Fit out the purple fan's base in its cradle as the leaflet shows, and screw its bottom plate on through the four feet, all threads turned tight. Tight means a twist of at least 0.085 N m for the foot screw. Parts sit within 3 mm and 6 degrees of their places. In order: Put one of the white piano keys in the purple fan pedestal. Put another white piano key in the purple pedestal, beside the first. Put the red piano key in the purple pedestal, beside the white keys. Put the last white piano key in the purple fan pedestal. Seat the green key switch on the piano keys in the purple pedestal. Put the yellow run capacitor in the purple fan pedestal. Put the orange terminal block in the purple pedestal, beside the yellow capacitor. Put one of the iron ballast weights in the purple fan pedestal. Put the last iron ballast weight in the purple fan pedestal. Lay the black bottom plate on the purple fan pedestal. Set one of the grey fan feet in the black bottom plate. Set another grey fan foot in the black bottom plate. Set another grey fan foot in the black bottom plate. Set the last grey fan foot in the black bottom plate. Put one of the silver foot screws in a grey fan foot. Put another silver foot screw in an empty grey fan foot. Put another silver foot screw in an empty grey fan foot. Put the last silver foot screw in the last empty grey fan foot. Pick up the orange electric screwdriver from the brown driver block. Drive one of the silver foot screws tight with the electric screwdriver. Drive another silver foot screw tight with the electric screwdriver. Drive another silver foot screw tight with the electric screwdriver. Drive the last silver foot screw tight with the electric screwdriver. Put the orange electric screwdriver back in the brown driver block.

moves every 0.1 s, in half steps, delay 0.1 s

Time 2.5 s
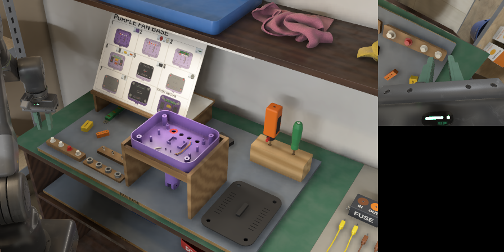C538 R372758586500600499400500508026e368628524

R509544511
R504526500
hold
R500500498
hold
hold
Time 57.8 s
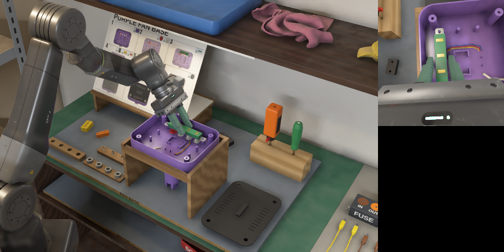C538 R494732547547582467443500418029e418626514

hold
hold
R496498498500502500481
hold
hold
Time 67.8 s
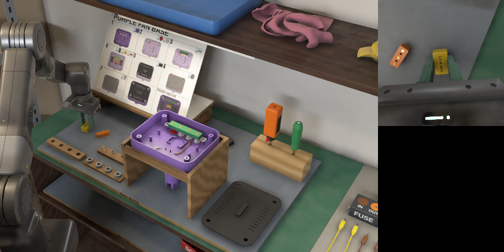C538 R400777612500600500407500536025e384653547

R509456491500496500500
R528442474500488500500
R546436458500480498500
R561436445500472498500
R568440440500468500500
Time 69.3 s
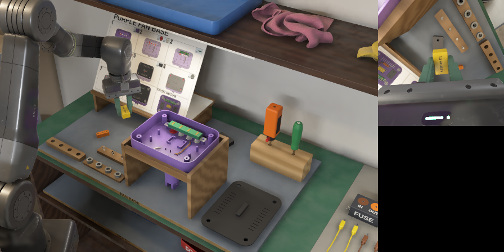C538 R444733574500600501408501461025e403619510

R574454436500466498500
R576462435500468498500
R579472431498468500500
R581482429498468500500
R581494431500472500500
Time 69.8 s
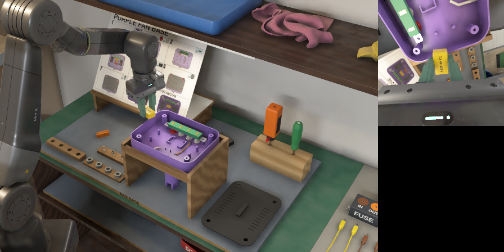C538 R465722556500600500425500434025e410615499

R576502435500474498500
R563510446498478498500
R546520460498484498500
R524532478
R507538491500498500500
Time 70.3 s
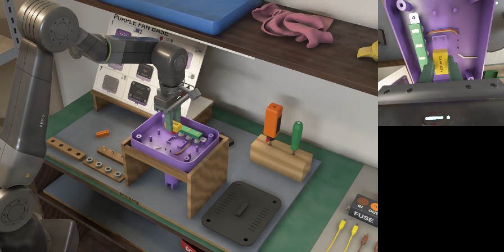C538 R484724541500600500442500419025e420616495

R500538498
R500532500
R498518498
hold
R496498498
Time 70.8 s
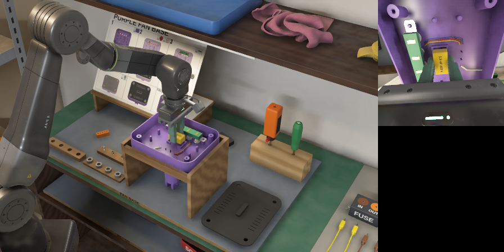C538 R485733540500600500442500418025e423619498

hold
hold
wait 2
R496498500
hold
hold
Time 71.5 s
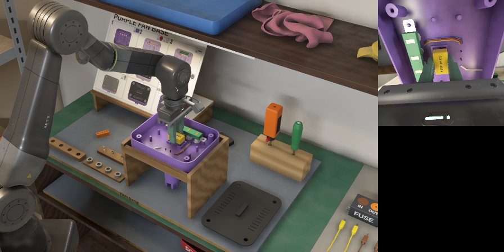C538 R485733540500600500442500418025e423619498

hold
R500500498
R500502500500498500500
R500504500
R498506498
R498508498
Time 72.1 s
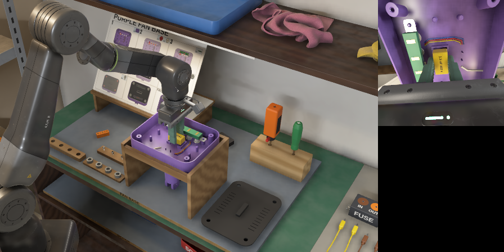C538 R485734540500600500443500418025e424620498

R498510498
R498512500
R498498500
hold
hold
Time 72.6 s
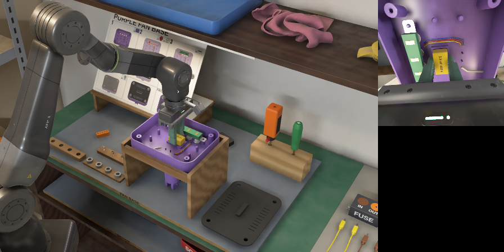C538 R485734540500600500443500418025e424620499

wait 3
R498500500
R498502502
R496502502
R494500499
R494500497
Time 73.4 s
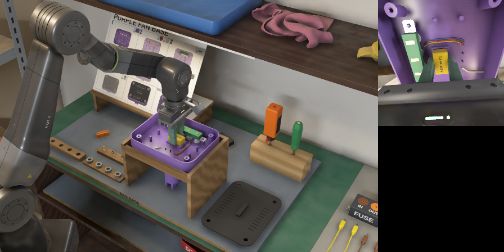C538 R485735540500600500443500418025e424620499

R494500495
R496500496
R498500496
hold
R500500498
R500500500
R500500502
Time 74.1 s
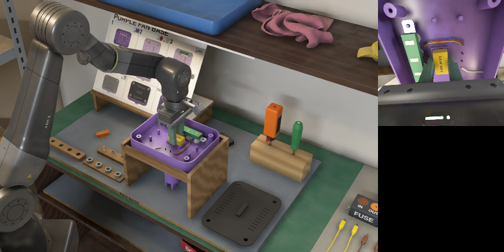C538 R485734540500600500443500418025e424620499

hold
R498500502
R496504500
R496506498
R496506498
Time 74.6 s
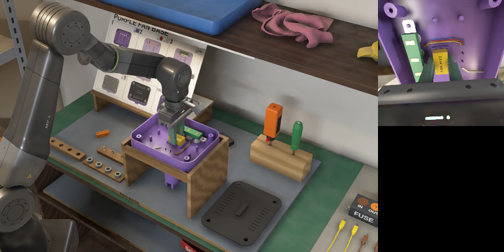C538 R485735540500600500443500418025e424620499

hold
hold
R496510498
R496516498
R496522498
R496524498
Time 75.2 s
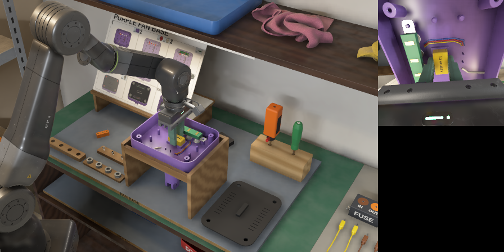C538 R485735540500600500443500418025e424620499

R496524498
R496522498
R496512498
R496496498
R496494498
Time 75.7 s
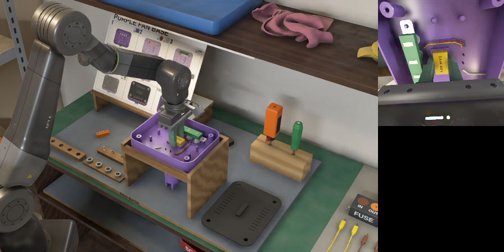C538 R485737540500600500443500418025e425621499

hold
hold
R498498498
hold
hold
hold
R498498498500500500510
R498498498500500500507
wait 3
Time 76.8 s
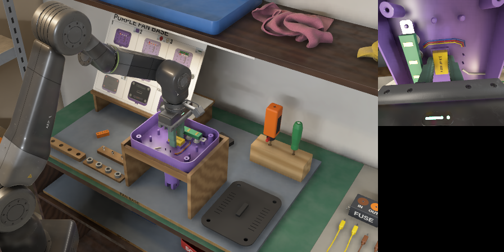C538 R485737540500600500443500418034e425621499

hold
R498488500
R498466500
R496446500
R496444498
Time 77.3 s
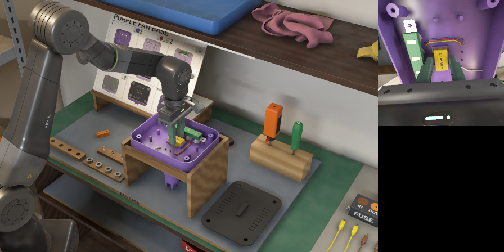C538 R485732540500600500443500418032e423619498

R492452503500498502500
R478460516500494502500
R459470532500490500500
R438480547500484500500
R424490557500480500500
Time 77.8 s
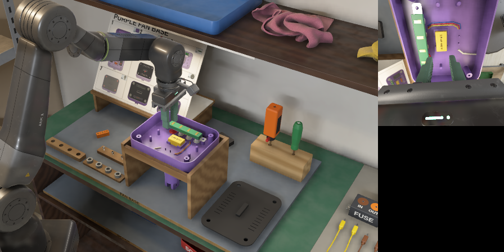C538 R479721545499600499448499415032e417616495

R420502563500476500500
R420514565500474502500
R424530563500470502500
R428542560500466500500
R433552556502466500500
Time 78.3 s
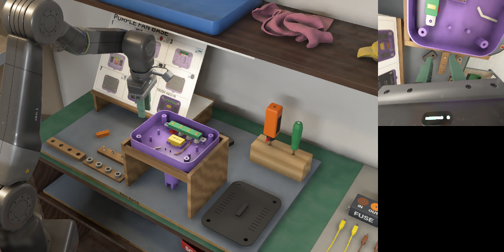C538 R458725563499600498471498404032e409616502

R437558556502466500500
R437560554502466500500
R437560554502466500500
R435560554502466500500
R435558554502468500500
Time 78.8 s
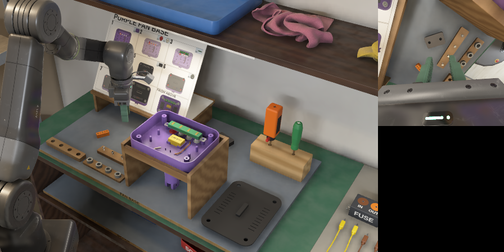C538 R441742579500600499503499400032e404623516

R435554554502470500500
R433554554502470500500
R433554556502472500500
R437556552502474502500
R448556545502478502500
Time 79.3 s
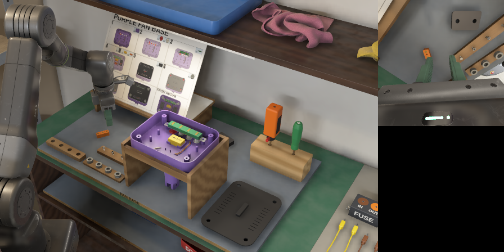C538 R423757594500600500532500405032e397634531

R461552533502484500500
R476544518
R491530505500496500500
R498514500500498500500
R500502498
